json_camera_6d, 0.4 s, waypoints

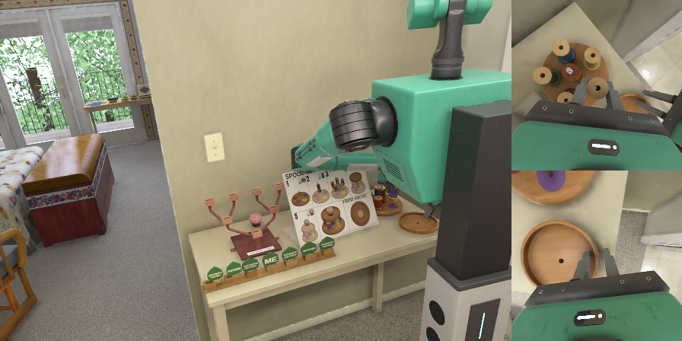R 735 185 1556, -10 77 63, 82 -29 50, 26. L 608 90 1613, 34 60 73, 85 13 -51, 35. Base. Camera 849, -9 -92 -38
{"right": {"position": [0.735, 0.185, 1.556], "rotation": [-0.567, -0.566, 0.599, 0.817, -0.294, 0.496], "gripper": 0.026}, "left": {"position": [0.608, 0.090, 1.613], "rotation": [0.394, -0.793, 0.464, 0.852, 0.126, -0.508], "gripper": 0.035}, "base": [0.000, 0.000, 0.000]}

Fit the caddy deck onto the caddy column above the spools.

{"right": {"position": [0.735, 0.185, 1.557], "rotation": [-0.567, -0.566, 0.599, 0.817, -0.294, 0.496], "gripper": 0.026}, "left": {"position": [0.609, 0.095, 1.615], "rotation": [0.394, -0.793, 0.465, 0.852, 0.126, -0.507], "gripper": 0.000}, "base": [0.000, 0.000, 0.000]}
